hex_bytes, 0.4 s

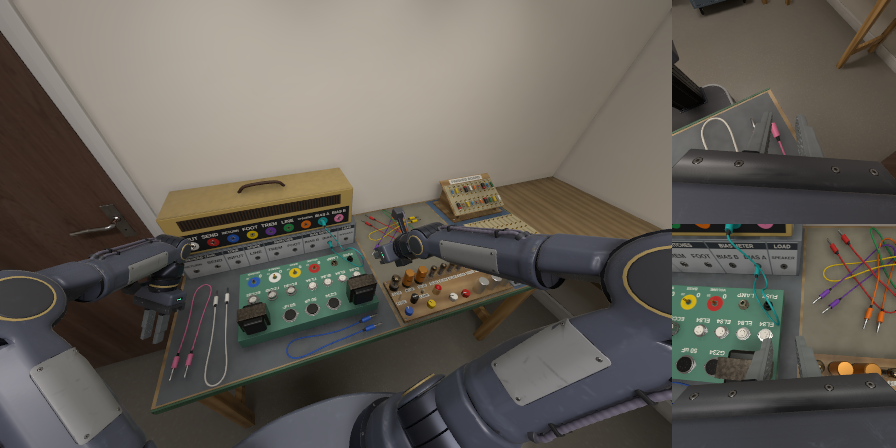R 143 521 461, -26 80 54, 90 0 43, 28. L -466 588 243, -19 72 -67, -96 0 28, 28. Base. Head -16 41. Camera 726, 0 66 75, 100 0 0

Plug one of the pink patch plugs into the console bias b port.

800800800800800800BFC5F77C3A00B8983746ABDD800800800800800
